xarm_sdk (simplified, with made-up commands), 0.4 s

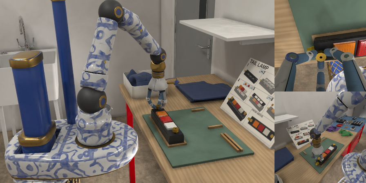R 329 279 80, -1 0 -100, -42 -91 0, 18, tips 0 -17 145, 17 8 146, -13 9 145. Base. Camera 243 -1056 676, -1 93 -36, 100 0 -3
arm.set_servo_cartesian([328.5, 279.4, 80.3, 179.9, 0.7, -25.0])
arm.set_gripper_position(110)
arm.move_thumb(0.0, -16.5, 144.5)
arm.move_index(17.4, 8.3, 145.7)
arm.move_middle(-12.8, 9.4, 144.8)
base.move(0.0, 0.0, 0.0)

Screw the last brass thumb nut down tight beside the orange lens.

arm.set_servo_cartesian([330.3, 277.6, 81.4, 179.9, 0.6, -10.5])
arm.set_gripper_position(137)
arm.move_thumb(0.0, -18.4, 144.7)
arm.move_index(19.7, 9.0, 146.1)
arm.move_middle(-14.5, 10.8, 145.2)
base.move(0.1, 0.0, 0.0)
